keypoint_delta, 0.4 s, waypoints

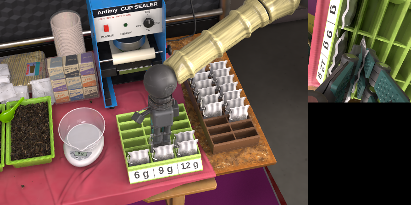R -6 1178 923, -1 100 0, -22 -1 98, 6. Base. Camera 1274, -2 74 67, 100 2 0

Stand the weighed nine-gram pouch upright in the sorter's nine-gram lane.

R501518500498500505500500496 B500500500
